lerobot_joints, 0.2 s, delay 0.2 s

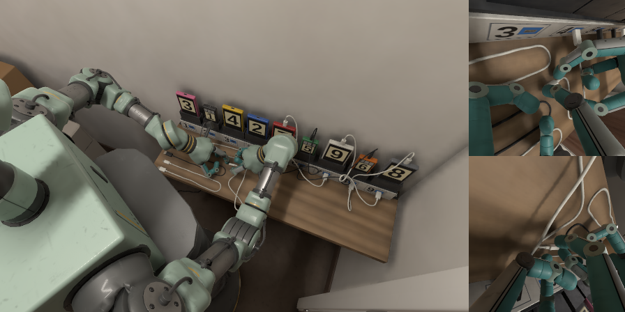R joints 31 -6 -21 72 92 -134 -41, 438 55 815, -31 50 -81, -43 69 59, 31, tips 0 28 102, 18 11 146, -18 11 146. L joints 40 47 -87 121 25 -54 -117, 416 98 821, 50 -47 -73, 53 -50 69, 10, tips 0 1 147, 16 -10 108, -17 -10 109. Torso joints 449. Base. Camera 169 -295 1705, 28 39 -88, 75 -66 -5
{"right_j1.pos": 30.8, "right_j2.pos": -6.3, "right_j3.pos": -20.7, "right_j4.pos": 71.7, "right_j5.pos": 91.9, "right_j6.pos": -133.9, "right_j7.pos": -41.0, "right_grip.pos": 22, "right_thumb_x.pos": 0.0, "right_thumb_y.pos": 28.4, "right_thumb_z.pos": 102.5, "right_index_x.pos": 17.6, "right_index_y.pos": 10.7, "right_index_z.pos": 146.3, "right_middle_x.pos": -18.3, "right_middle_y.pos": 10.5, "right_middle_z.pos": 146.5, "left_j1.pos": 40.0, "left_j2.pos": 47.3, "left_j3.pos": -86.7, "left_j4.pos": 120.8, "left_j5.pos": 25.1, "left_j6.pos": -53.7, "left_j7.pos": -116.5, "left_grip.pos": 7, "left_thumb_x.pos": 0.0, "left_thumb_y.pos": 0.7, "left_thumb_z.pos": 147.0, "left_index_x.pos": 16.4, "left_index_y.pos": -9.5, "left_index_z.pos": 108.4, "left_middle_x.pos": -17.0, "left_middle_y.pos": -10.1, "left_middle_z.pos": 108.6, "t1.pos": 448.7, "forward.pos": 0.0, "left.pos": 0.0, "turn_left.pos": 0.0}

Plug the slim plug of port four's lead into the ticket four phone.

{"right_j1.pos": 30.8, "right_j2.pos": -6.3, "right_j3.pos": -20.7, "right_j4.pos": 71.7, "right_j5.pos": 91.8, "right_j6.pos": -133.8, "right_j7.pos": -41.1, "right_grip.pos": 22, "right_thumb_x.pos": 0.0, "right_thumb_y.pos": 28.8, "right_thumb_z.pos": 102.0, "right_index_x.pos": 17.5, "right_index_y.pos": 10.9, "right_index_z.pos": 145.6, "right_middle_x.pos": -17.9, "right_middle_y.pos": 10.0, "right_middle_z.pos": 145.9, "left_j1.pos": 38.8, "left_j2.pos": 47.2, "left_j3.pos": -86.8, "left_j4.pos": 120.6, "left_j5.pos": 23.9, "left_j6.pos": -53.6, "left_j7.pos": -116.2, "left_grip.pos": 7, "left_thumb_x.pos": 0.0, "left_thumb_y.pos": 0.4, "left_thumb_z.pos": 147.0, "left_index_x.pos": 16.5, "left_index_y.pos": -9.8, "left_index_z.pos": 108.9, "left_middle_x.pos": -16.9, "left_middle_y.pos": -10.0, "left_middle_z.pos": 108.5, "t1.pos": 448.6, "forward.pos": 0.0, "left.pos": 0.0, "turn_left.pos": 0.0}
